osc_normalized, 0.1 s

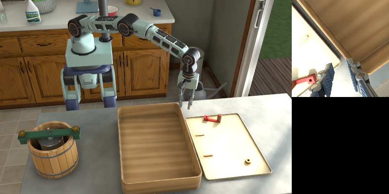R 483 519 131, 0 -1 -100, -42 -91 1, 31. Base. Camera 1633 152 1092, -79 11 -61, 14 99 0

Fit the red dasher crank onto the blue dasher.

[0.000, 0.005, 0.000, 0.007, -0.001, 0.011, 0.55, 0.000, 0.000, 0.000]
